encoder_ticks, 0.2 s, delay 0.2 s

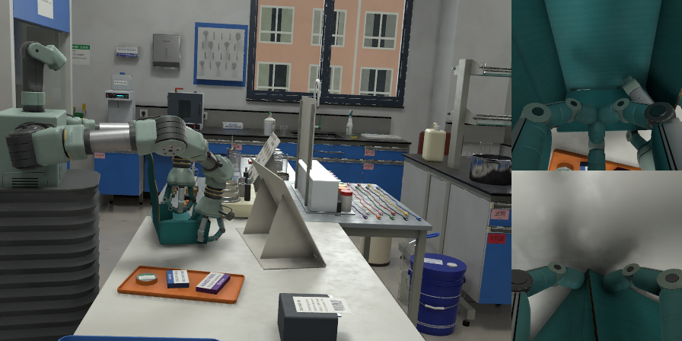R joints 100 10 -128 71 -78 79 17, 536 -72 865, -20 2 -98, -97 -14 19, 30, tips 0 -23 132, 16 7 130, -25 13 135. L joints 91 12 -90 95 -117 101 80, 465 -37 948, -5 -12 -99, 88 47 -10, 0, tips 0 9 133, 7 -4 134, -7 -4 133. Torso joints 356. Base. Camera 278 -1675 1389, 25 95 -17, 97 -25 5
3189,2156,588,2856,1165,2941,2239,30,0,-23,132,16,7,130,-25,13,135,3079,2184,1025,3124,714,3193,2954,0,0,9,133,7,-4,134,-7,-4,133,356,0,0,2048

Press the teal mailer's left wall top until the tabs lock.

3188,2157,589,2855,1166,2942,2237,15,0,-21,132,5,9,126,-6,4,122,3079,2110,1032,3063,702,3200,3027,0,0,6,131,2,-1,130,-2,-1,130,356,0,0,2048
